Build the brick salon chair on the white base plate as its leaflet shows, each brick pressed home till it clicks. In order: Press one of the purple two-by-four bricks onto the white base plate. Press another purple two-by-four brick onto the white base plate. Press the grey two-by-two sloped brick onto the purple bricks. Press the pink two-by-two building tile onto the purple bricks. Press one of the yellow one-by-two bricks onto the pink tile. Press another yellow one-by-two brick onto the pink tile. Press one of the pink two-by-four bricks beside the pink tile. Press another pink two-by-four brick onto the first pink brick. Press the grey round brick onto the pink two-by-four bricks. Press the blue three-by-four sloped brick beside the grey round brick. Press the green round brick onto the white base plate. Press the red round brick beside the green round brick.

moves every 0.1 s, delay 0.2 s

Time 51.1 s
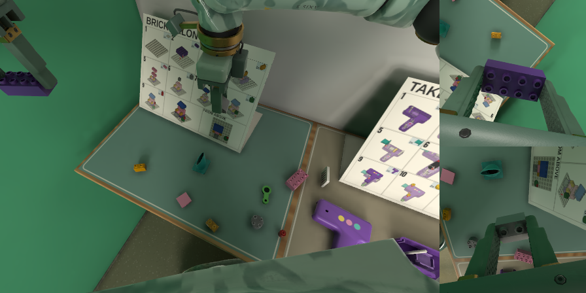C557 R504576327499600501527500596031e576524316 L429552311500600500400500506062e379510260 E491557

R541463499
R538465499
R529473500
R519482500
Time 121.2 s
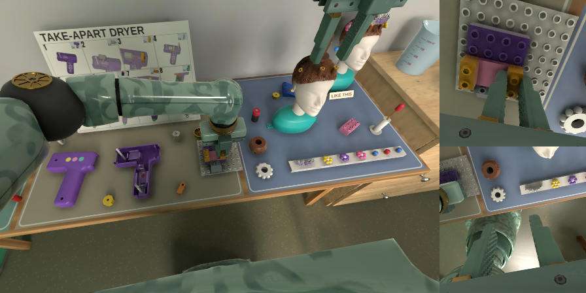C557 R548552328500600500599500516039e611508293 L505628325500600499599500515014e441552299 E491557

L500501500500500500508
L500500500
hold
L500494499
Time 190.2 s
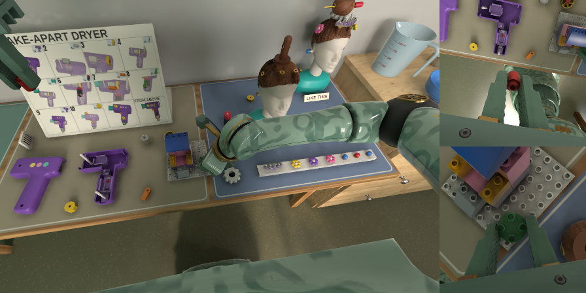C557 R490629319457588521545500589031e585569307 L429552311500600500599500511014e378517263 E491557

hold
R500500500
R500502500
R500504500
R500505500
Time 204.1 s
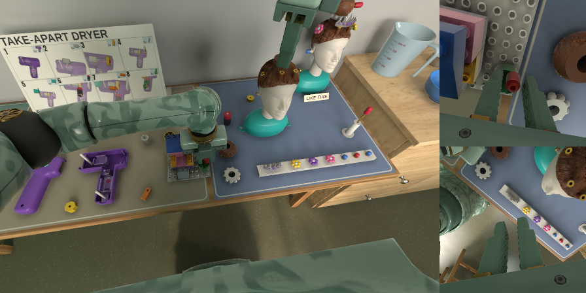C557 R529552326500600500544500590013e597509304 L493629320500600499599500514022e426564293 E491557

L500490499
L500486500
L499484500500500499500
L499488500
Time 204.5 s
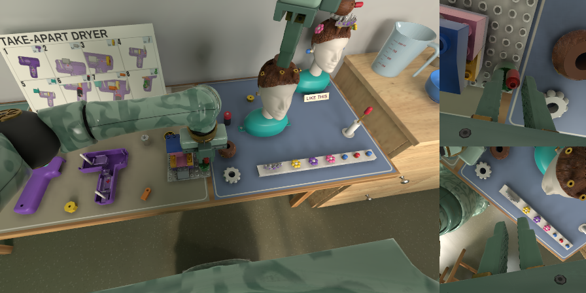C557 R529552326500600500544500590013e597509304 L493627319501600499599500514022e425563294 E491557

L499494500
hold
hold
L500500499500500500478
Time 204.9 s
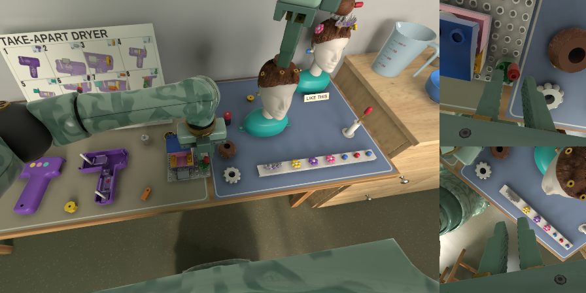C557 R529552326500600500544500590013e597509304 L493622320502600499599499514022e424560294 E491557

hold
hold
hold
L500501500
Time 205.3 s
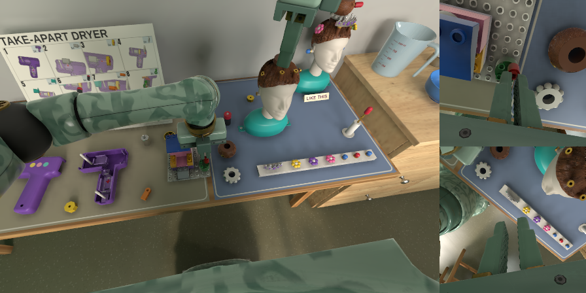C557 R529552326500600500544500590013e597509304 L493622319501600499599499514000e424560294 E491557

L500504500
L500507499
L500509499
L500507499
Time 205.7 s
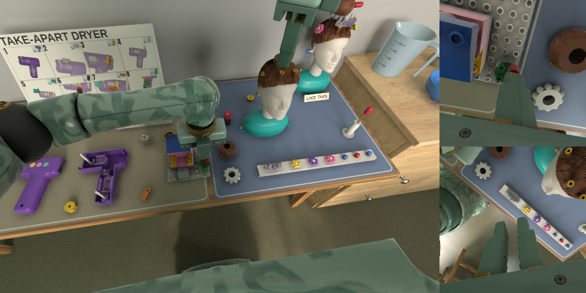C557 R529552326500600500544500590013e597509304 L493623320501600499599499514000e424561294 E491557

L500505500
hold
hold
L500504500
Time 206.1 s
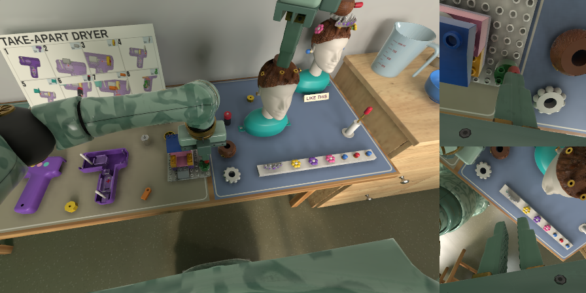C557 R529552326500600500544500590013e597509304 L493625320502600499599499514000e425562294 E491557

L500502500
L500497500
L500490500
L500488500
L500493499
hold
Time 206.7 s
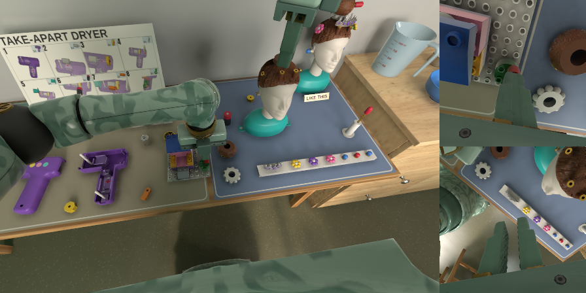C557 R529552326500600500544500590013e597509303 L493623320501600499599499514000e424561294 E491557

hold
R500500499500500500540 L500492500
R500499499500500500540 L500482499
R500499499500500500540 L500469497
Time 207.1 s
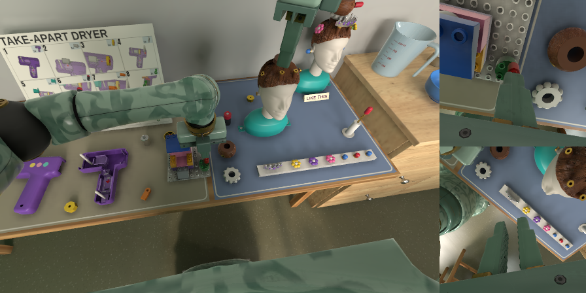C557 R529552326500600500544500590013e597509304 L493622319501600499599499514000e424560294 E491557

R500500500500500500529 L501458493
L503454485
L504456476500500500540e496469503
R500499499 L505460469500500500540e497470502
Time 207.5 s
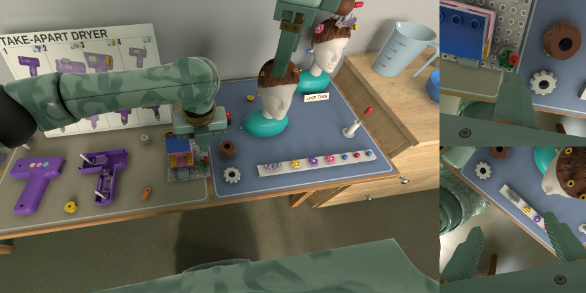C557 R529552326500600500544500590075e597509304 L493609318501600499599499514000e423551296 E491557

L505464468499500500540e500471502
L504474474499500500540
L503483483499500500535
L501492491
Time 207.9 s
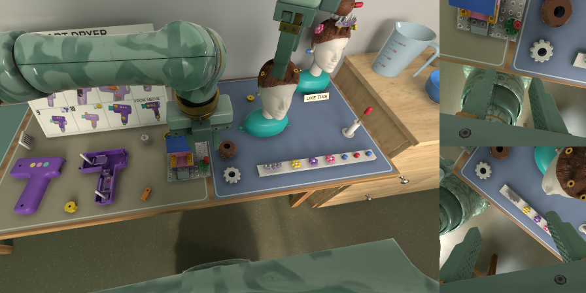C557 R529552326500600500544500590075e597509304 L494592307502600500599498514040e421538298 E491557

hold
hold
hold
hold
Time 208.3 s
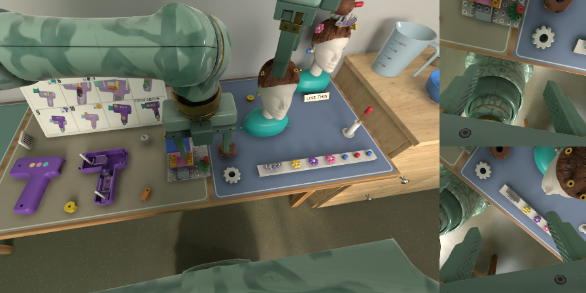C557 R529551326500600500544500590075e597508304 L495588302502600499599499514075e422533297 E491557

hold
hold
hold
hold
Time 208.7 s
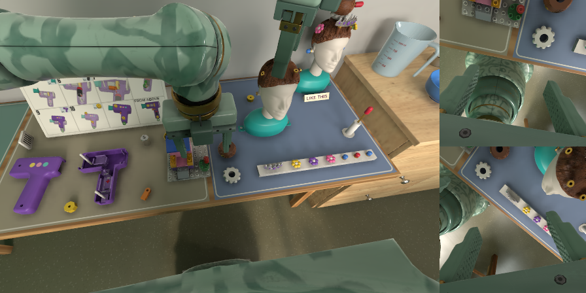C557 R529551326500600500544500590075e597508304 L495588302502600499599499514075e422533297 E491557

hold
hold
hold
hold
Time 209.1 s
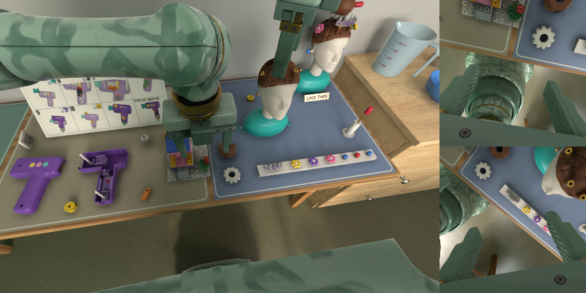C557 R529551326500600500544500590075e597508304 L495588302502600499599499514075e422534297 E491557

done
